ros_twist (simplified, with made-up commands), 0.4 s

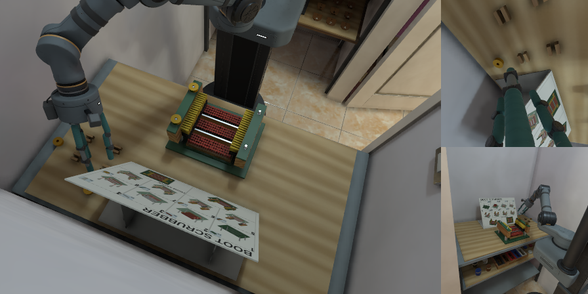R 734 -176 114, 45 22 -87, -84 -22 -49, 59. Base. Camera 887 208 838, -40 -11 -91, -37 93 5

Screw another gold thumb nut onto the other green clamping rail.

twist: {linear: {x: 0.123, y: -0.035, z: -0.076}, angular: {x: -0.22, y: -0.27, z: 0.51}}
gripper: {position: 0.059}
cmd_vel: {linear: {x: 0.000, y: 0.000}, angular: {z: 0.000}}
